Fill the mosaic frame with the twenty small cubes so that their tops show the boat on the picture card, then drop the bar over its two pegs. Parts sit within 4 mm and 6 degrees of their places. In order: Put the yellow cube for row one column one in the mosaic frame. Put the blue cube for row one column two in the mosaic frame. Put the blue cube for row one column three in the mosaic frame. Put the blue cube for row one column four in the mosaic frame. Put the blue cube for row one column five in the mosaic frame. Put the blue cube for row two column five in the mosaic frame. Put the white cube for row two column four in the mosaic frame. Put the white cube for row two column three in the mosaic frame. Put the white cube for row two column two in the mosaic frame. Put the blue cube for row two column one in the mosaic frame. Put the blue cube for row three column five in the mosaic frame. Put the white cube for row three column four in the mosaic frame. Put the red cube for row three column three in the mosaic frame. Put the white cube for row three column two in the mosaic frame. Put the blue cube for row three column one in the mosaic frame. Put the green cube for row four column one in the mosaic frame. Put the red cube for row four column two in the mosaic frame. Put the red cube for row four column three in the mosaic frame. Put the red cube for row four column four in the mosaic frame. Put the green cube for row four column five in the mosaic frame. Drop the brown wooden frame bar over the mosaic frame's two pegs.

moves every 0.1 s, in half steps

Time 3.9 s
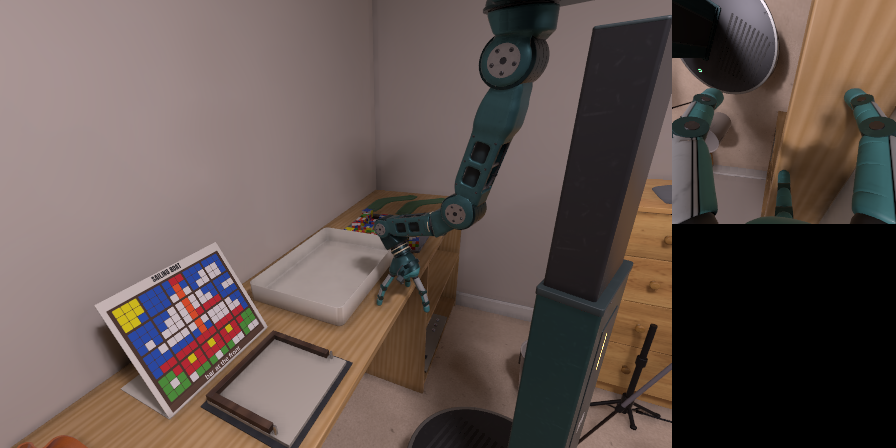C521 R546656482500600500435500576148t500416653i573542653m427542653e577571453

hold
R503494505503496503500
R505486516509490505500
R508476536515480511500t500506500i495497500m505497500
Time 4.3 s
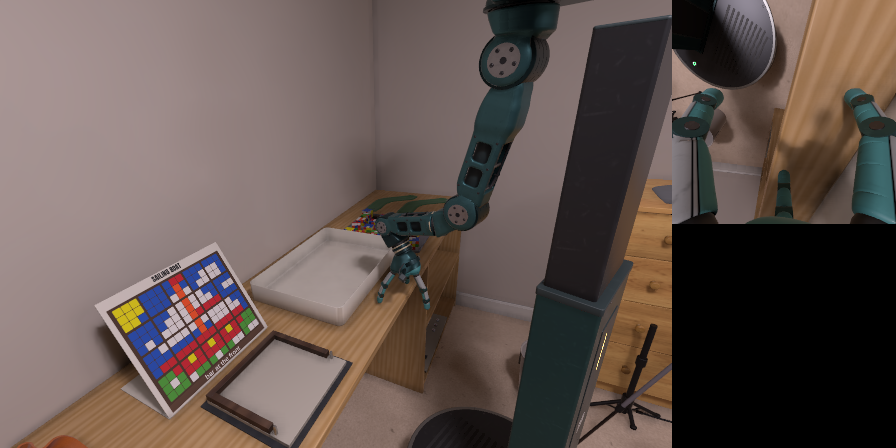C521 R547653485497600504431495572148t500416653i573542653m428542653e578571451

R510462560524466518500t500512500i490494500m510494500
R516450576525456520500t500511500i490494500m510494500
R522442583519448519500t500509500i491495500m509495500
R529440582511444506500t500506500i491495500m509495500
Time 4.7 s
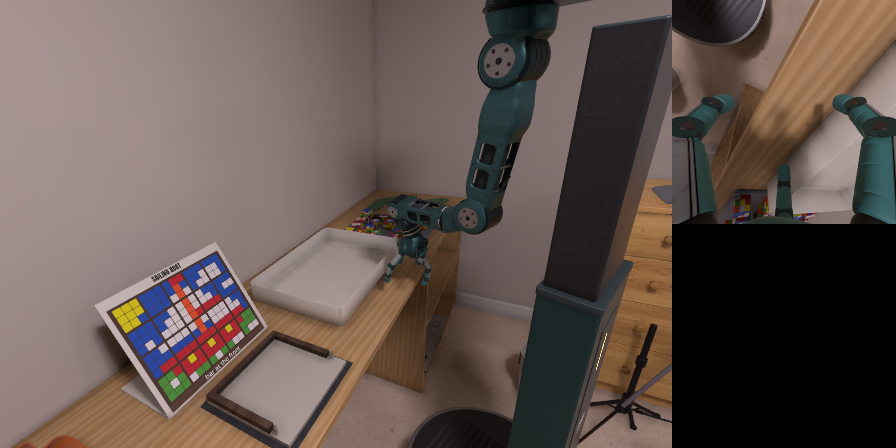C521 R549644500480597515415476547125t500429653i561535653m439535653e585573447

R534444578501442490500t500505500i491495500m509495500
R533452575496440478500t500505500i491495500m509495500
R531464568494440471500t500507500i491495500m509495500
R525474567496438474500t500508500i490494500m510494500
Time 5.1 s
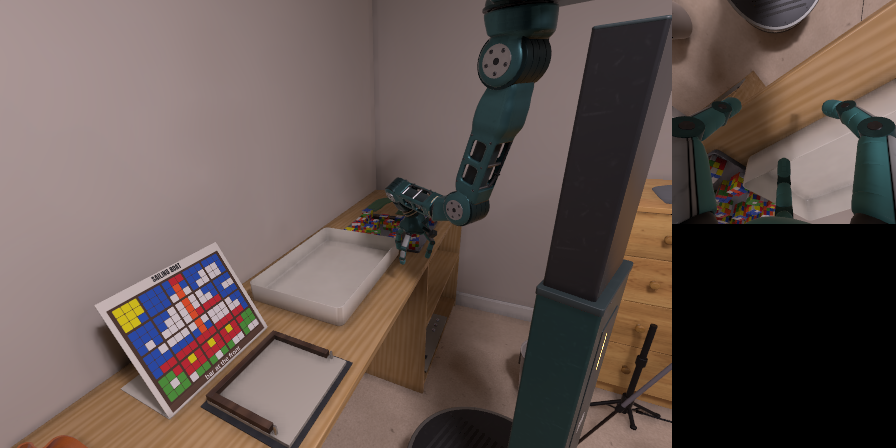C521 R558633517490599505400490499100t500438653i549528653m451528653e580571456

R520482569498436480500t500508500i490494500m510494500
R520488569498434487500t500508500i490494500m510494500
R518492569499432491500t500508500i490494500m510494500
R517498566500432494500t500508500i491495500m509495500
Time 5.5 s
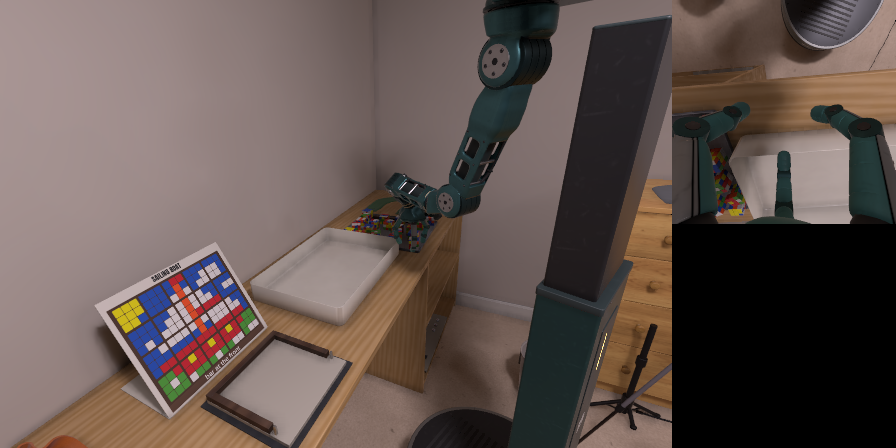C521 R562630532498600500413498451075t500448653i537521653m463521653e578568464

R515502566502434494500t500509500i495497500m505497500
R511504558503440497500t500512500i497498500m503498500
R509504551503448499500t500501499i497498499m503498499
R506504535500462500500t500508498i487493496m513493496
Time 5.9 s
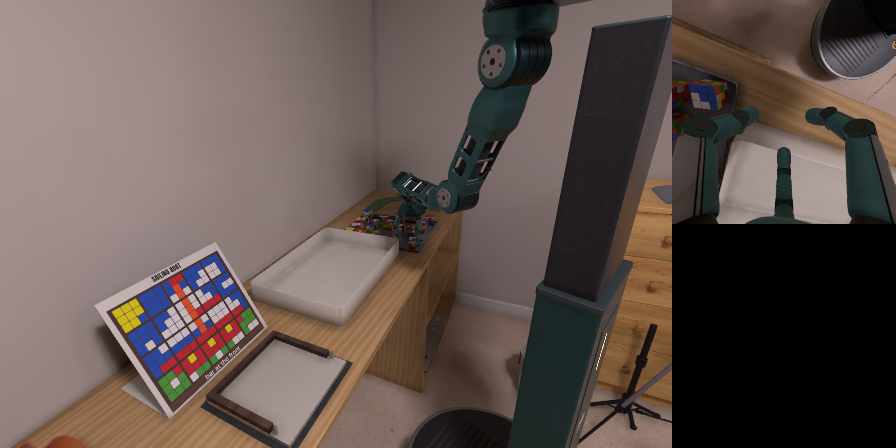C521 R565631545501600500441501420061t500457652i532518652m468518652e579567469

R502502520499480502500t500504500i499500500m501500500
R500500508501492503500
R499500502t500502500i502501500m498501500
Rt500501500i503502500m497502500
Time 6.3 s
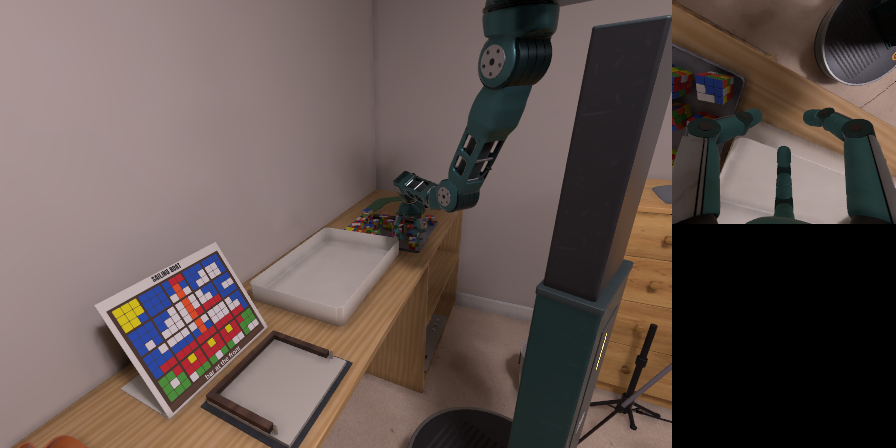C521 R565631546500600500446500416054t500462652i530517652m470517652e579566470

R498500499500500500500t500501500
hold
R500500500 B503500500
B511500500
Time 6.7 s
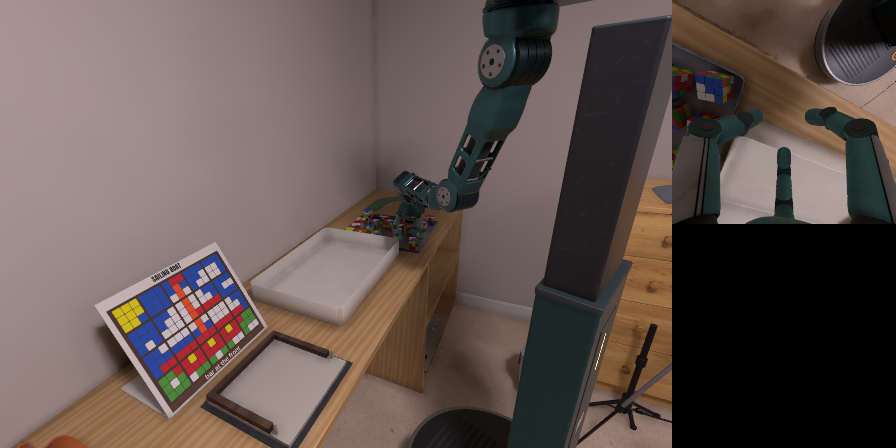C521 R565631547500600500446500416058t500463652i532519652m468519652e579566470

B522500500
B533500500
B543500500
B551500500
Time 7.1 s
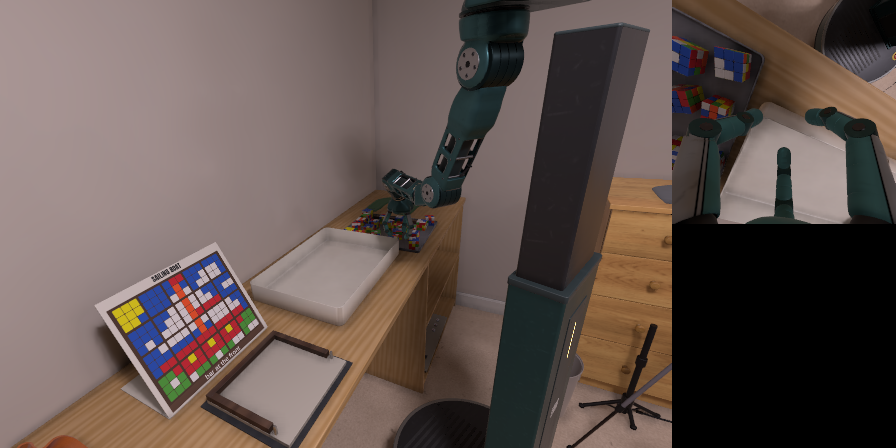C521 R555631559500600500446500416058t500463652i532519652m468519652e570566480

B557500501
B562500501
B564500501
B566500500
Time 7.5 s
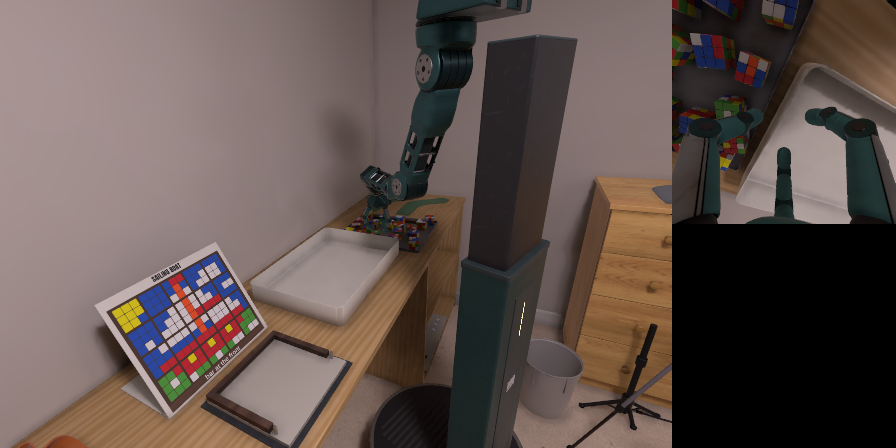C521 R537631579500600500446500416058t500463652i532519652m468519652e553566500

B566500500
B564500500
B558500501
B552500501
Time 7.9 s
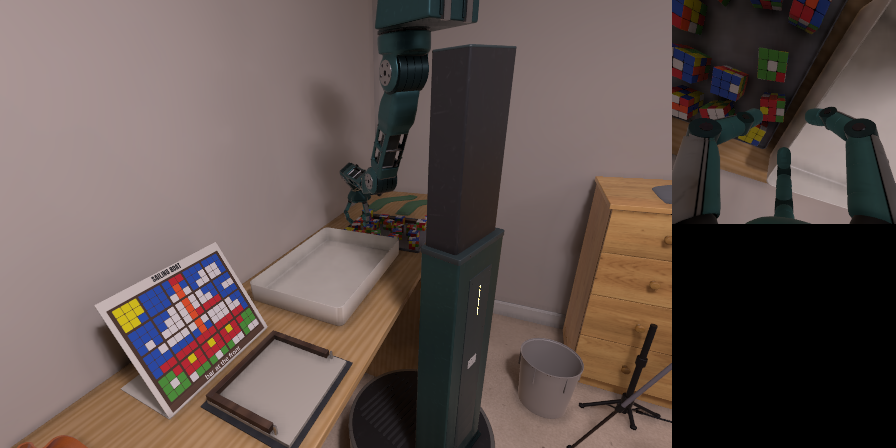C521 R518632600500600500446500416058t500463652i532519652m468519652e535566521

B544500500
B536500500
B525500500
B515500500
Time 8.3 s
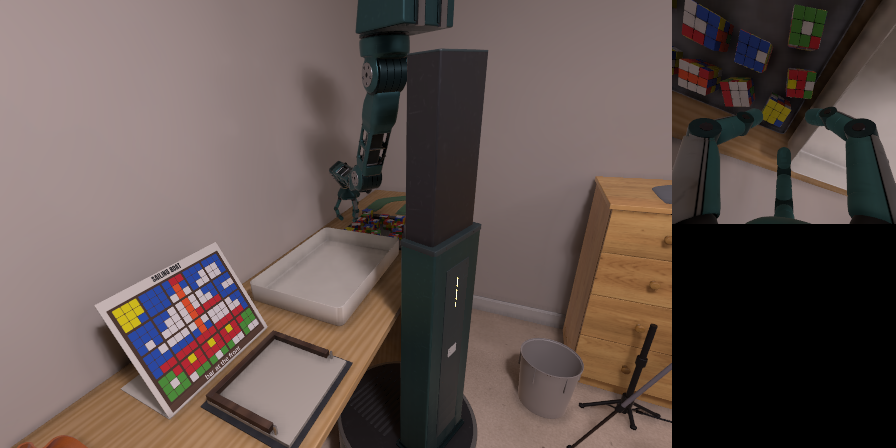C521 R509632611500600500446500416058t500463652i532519652m468519652e524566534

hold
hold
hold
hold
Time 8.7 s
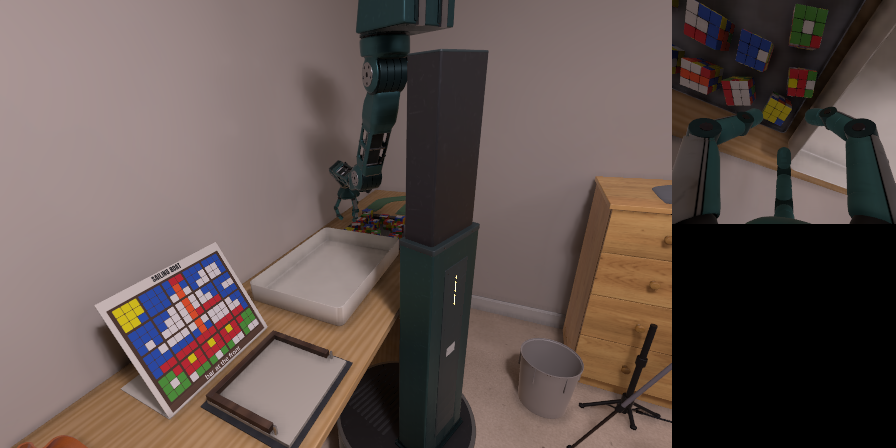C521 R509631610500600500446500416058t500463652i532519652m468519652e523566534

hold
hold
R496516505
R496530507
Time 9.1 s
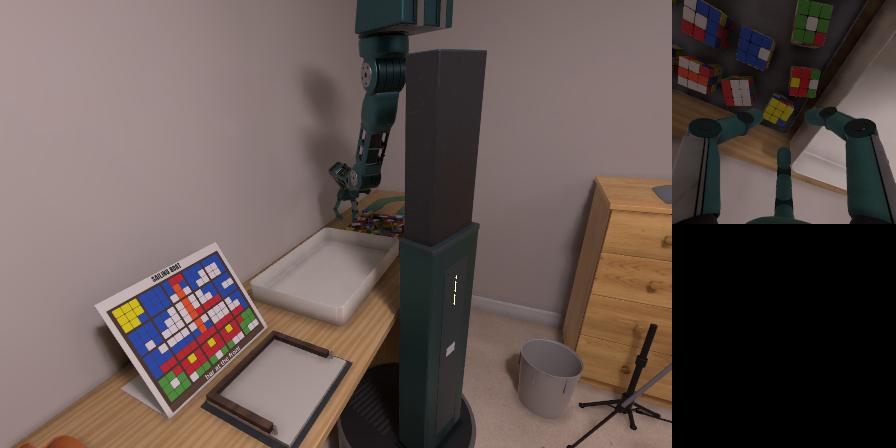C521 R509634611500600500446500416058t500463652i532519652m468519652e523566535

R494540506
R493544508
R493532508
R497516503
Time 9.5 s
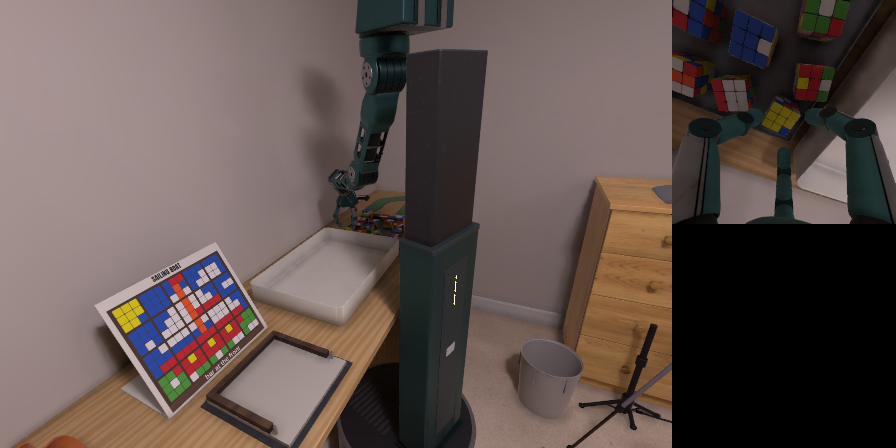C521 R507641613500600500446500416058t500463652i532519652m468519652e521564539

hold
hold
R501500498
hold
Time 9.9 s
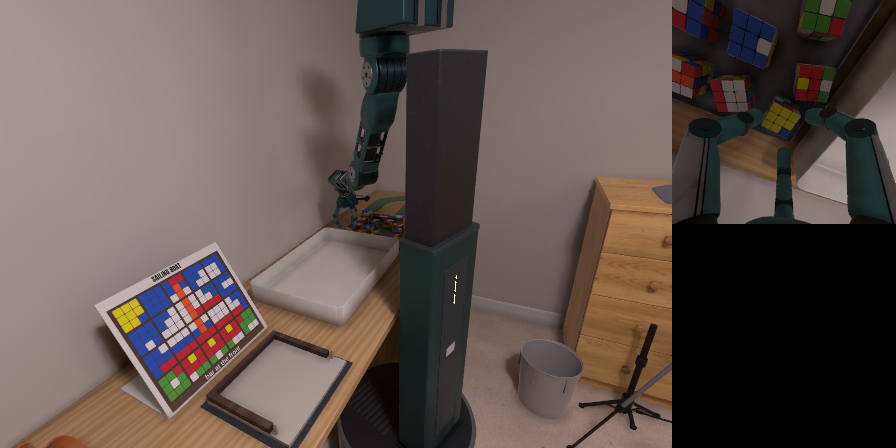C521 R507642613500600500446500416058t500463652i532519652m468519652e521564539

hold
hold
R499512502
R500524500
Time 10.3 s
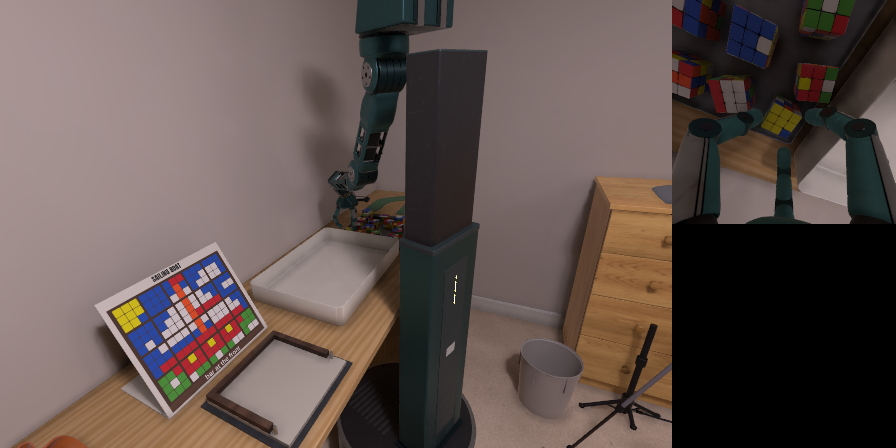C521 R507643613500600500446500416058t500463652i532519652m468519652e521564540

R500528500
R500526500t500503500i498499500m502499500
R499518502t500505500i496498500m504498500
R500510500t500505500
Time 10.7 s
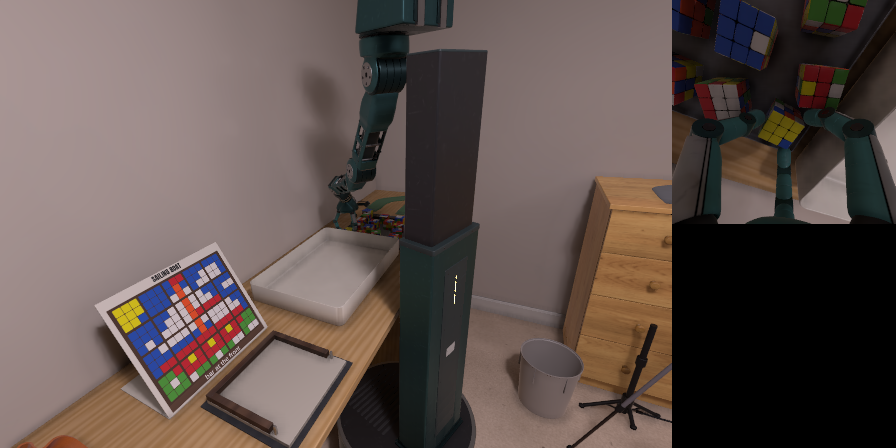C521 R507648613500600500446500416052t500467652i530517652m470517652e520562543

R500504500t500505500i496498500m504498500
Rt500504500i496498500m504498500
Rt500499500i500500501m501500500
Rt500504498i495497498m505497498
R500496500t500510497i488493496m512493496
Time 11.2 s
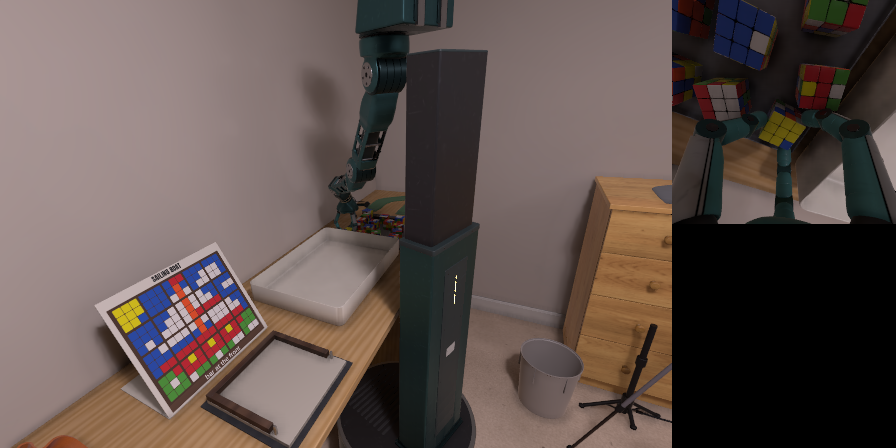C521 R507648613500600500446500416046t500469652i528516652m472516652e520562543

R500478500t500514495i483490493m516491493
R500456500i484491494m516491494
R501440498
R501432498t500511496
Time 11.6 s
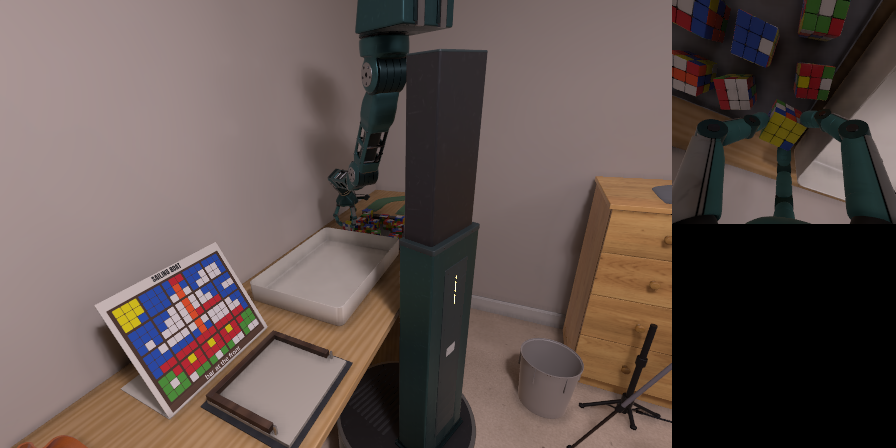C521 R507638613500600500446500416044t500471652i527515652m473515652e521564539

R497434489497502501500
R493438477499506504500
R484440445500512508500
R478444411498520512500
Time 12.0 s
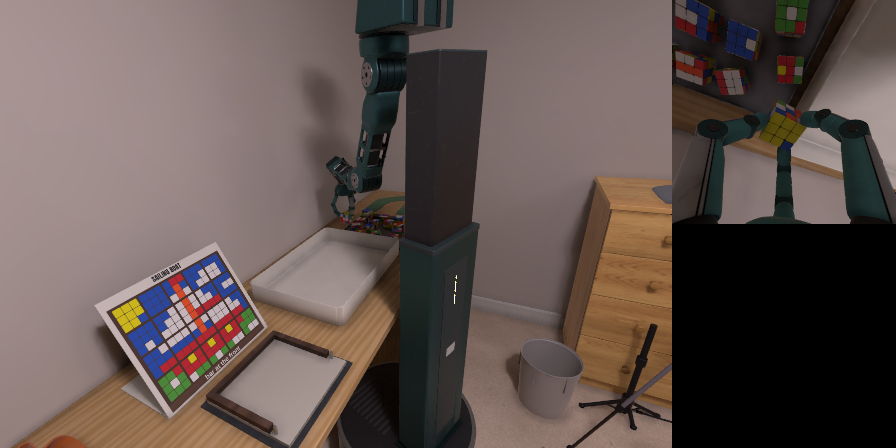C521 R505625604495600500441497420044t500471652i527515652m473515652e523568531

R472460388502526515500
R469478379502532520500
R466480376505540523500
R460474380510546528500
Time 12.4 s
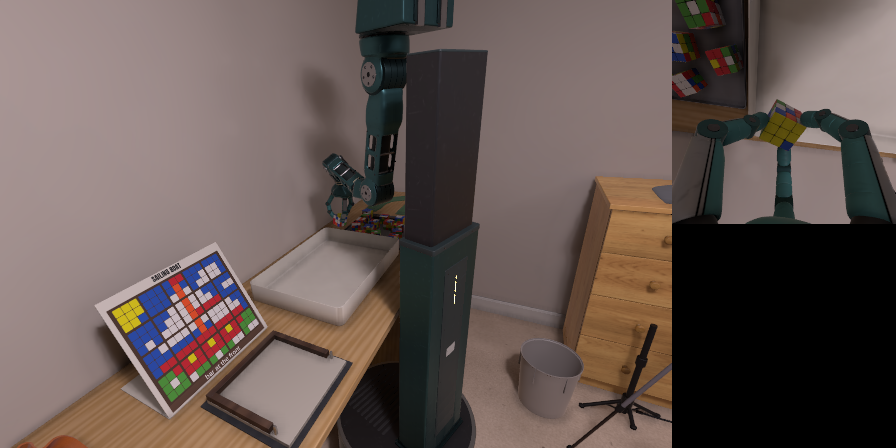C521 R497618579481598508423490437044t500471652i527515652m473515652e530573512

R452470386512554535500
R448468393510560541500
R447470403504560547500
R444472411496556551500
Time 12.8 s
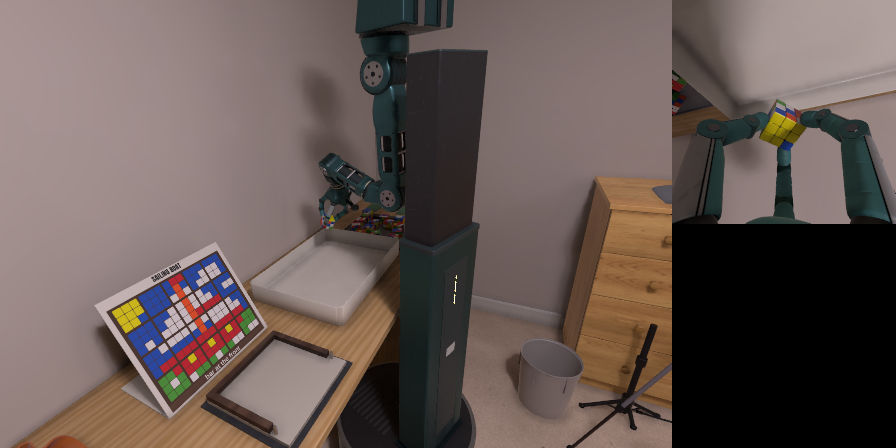C521 R485611557459587527410466473044t500471652i527515652m473515652e542573498

R442476417486554552500
R442476419475550553500
R442478417465546550500
R444480413456544545500
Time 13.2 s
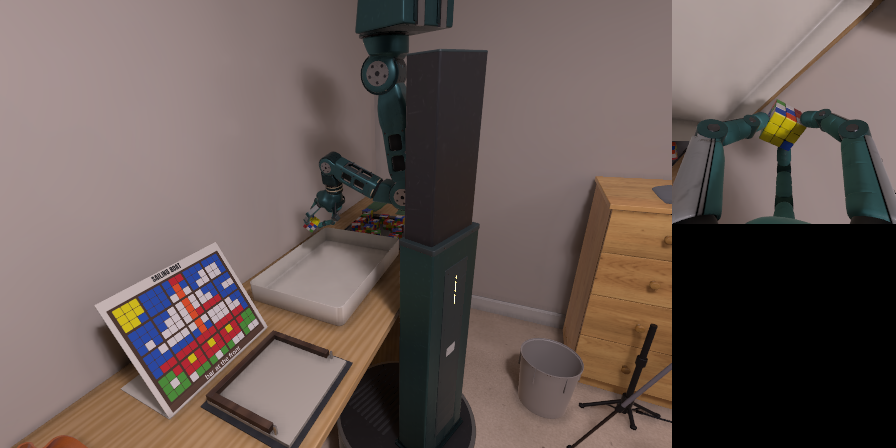C521 R472605538440574531426434515044t500471652i527515652m473515652e550572495

R445482409446542538500
R448482406440540529500
R452482399436538517500
R458484394433538506500i484492494m516492494
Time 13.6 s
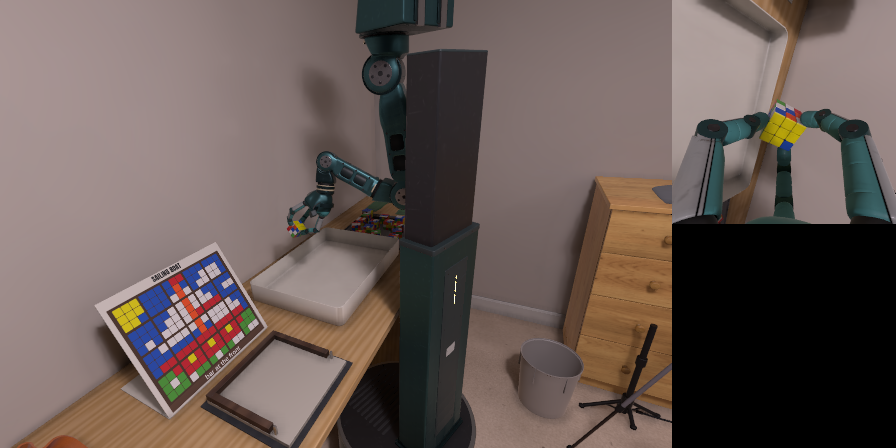C521 R462601517434573518450440562044t500471652i527515652m473515652e550572498

R463486392438542491500i484492494m516492494
R466488389442544478500i484492494m516492494
R473490387449544467500i484492494m516492494
R477490386459546458500i484493494m516492494
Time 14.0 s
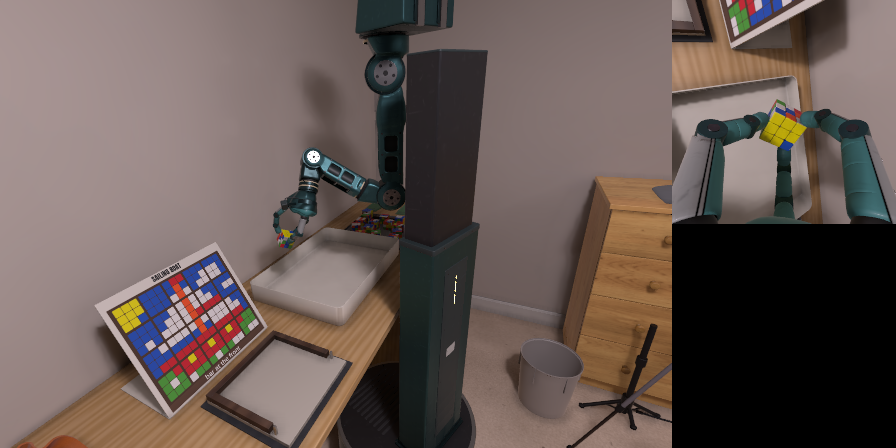C521 R456599493453588506469477592044t500471652i527515652m473515652e539573503

R478492382471548451500i484493494m516492494
R478490376483550448500i484493494m516492494
R478488371495550450500i484493494m516492494
R476484369506548454500i484493494m516492494
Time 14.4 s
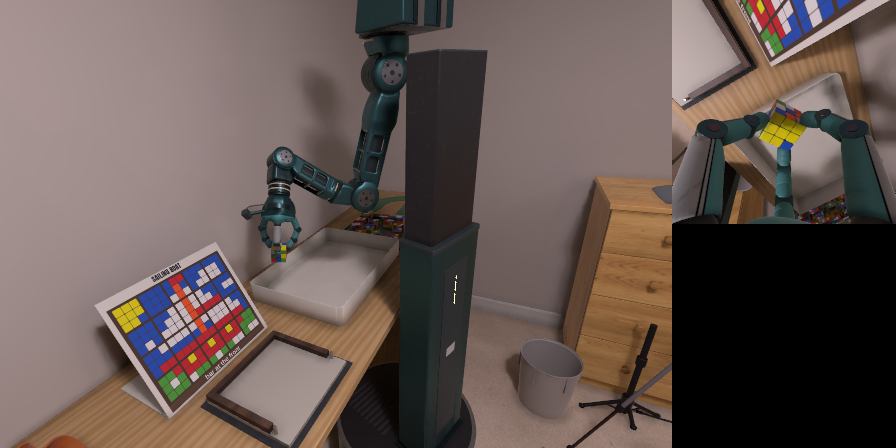C521 R453597466491599509500491600044t500471652i527515652m473515652e516571498

R473478368511544464500i484493494m516493494
R469474371512540475500i484493494m516493494
R464474375509534486500i484493494m516493494
R461476379504530495500i484493494m516493494
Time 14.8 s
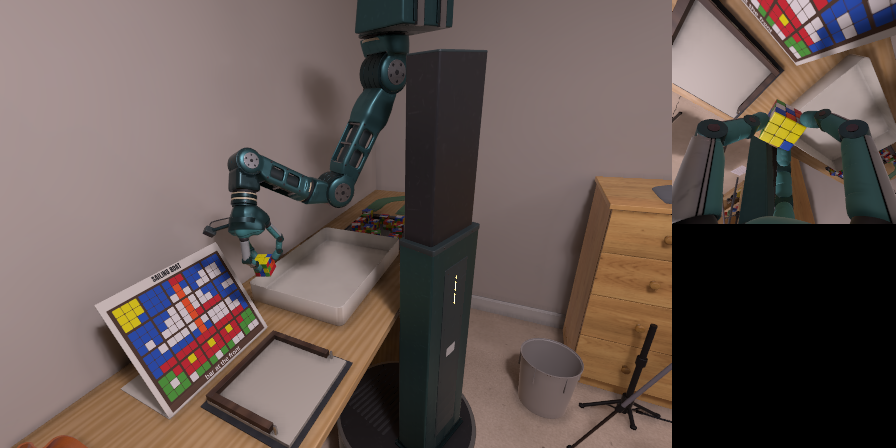C521 R446591439512598517525480595044t500471652i527515652m473515652e496560480

R456482381499526504500i484493494m516493494
R453488382493524510500i484493494m516493494
R451496384487522515500i484493494m516493494
R451502390484520518500i484493494m516493494
